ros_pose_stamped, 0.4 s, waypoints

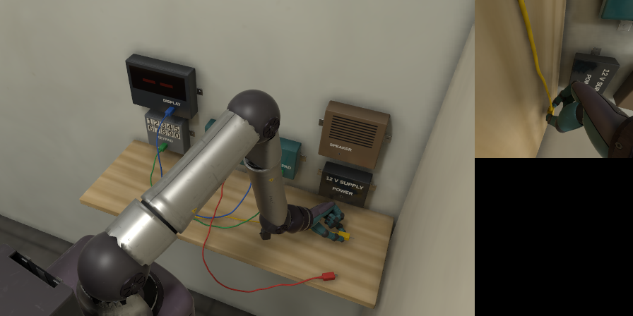R 600 -232 20, 19 -80 -57, 97 24 -1, 4, tips 15 33 124, 15 60 125, 7 45 63, -10 42 57, -22 41 51. Base. Camera -195 -396 990, 63 39 -67, 53 -85 1
pose: {position: {x: 0.5998, y: -0.2318, z: 0.0202}, orientation: {x: 0.545, y: 0.699, z: -0.287, w: 0.363}}
gripper: {position: 0.0041}
thumb: {thumb_x: 0.0149, thumb_y: 0.0334, thumb_z: 0.1242}
index: {index_x: 0.0155, index_y: 0.0604, index_z: 0.1254}
middle: {middle_x: 0.0069, middle_y: 0.0447, middle_z: 0.0632}
ring: {ring_x: -0.0101, ring_y: 0.0416, ring_z: 0.0567}
little: {little_x: -0.0216, little_y: 0.0412, little_z: 0.0513}
base: {forward: 0.0000, left: 0.0000, turn_left: 0.000}

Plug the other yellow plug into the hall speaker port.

pose: {position: {x: 0.5997, y: -0.2211, z: 0.0933}, orientation: {x: 0.411, y: 0.783, z: -0.225, w: 0.409}}
gripper: {position: 0.0000}
thumb: {thumb_x: 0.0160, thumb_y: 0.0402, thumb_z: 0.1221}
index: {index_x: 0.0170, index_y: 0.0523, index_z: 0.1235}
middle: {middle_x: 0.0060, middle_y: 0.0446, middle_z: 0.0637}
ring: {ring_x: -0.0104, ring_y: 0.0419, ring_z: 0.0566}
little: {little_x: -0.0217, little_y: 0.0413, little_z: 0.0522}
